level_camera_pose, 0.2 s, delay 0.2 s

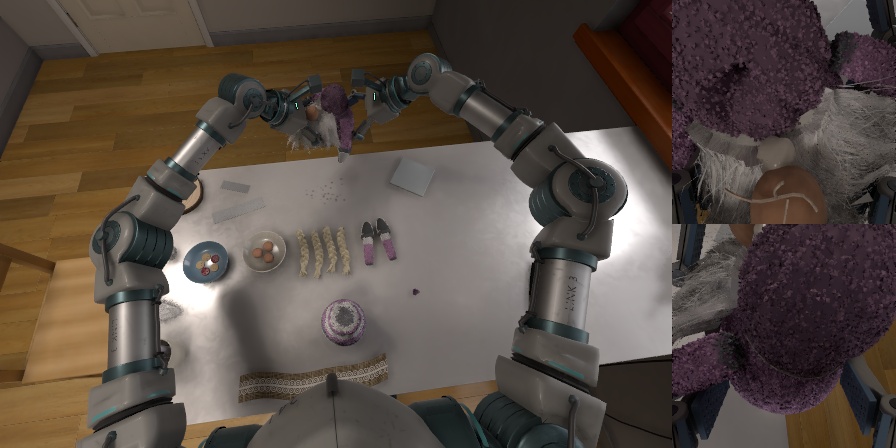R 20 534 519, -71 68 15, -3 -24 97, 78. L -30 537 512, 64 69 34, 23 25 -94, 76. Base. Camera 706, 0 90 43, 100 0 0
R505633380429568515497476597078 L492634378564569534523525406076 B500500500

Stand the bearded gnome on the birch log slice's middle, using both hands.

R504633379428568515497476597058 L493634378564569534523525406058 B501515507
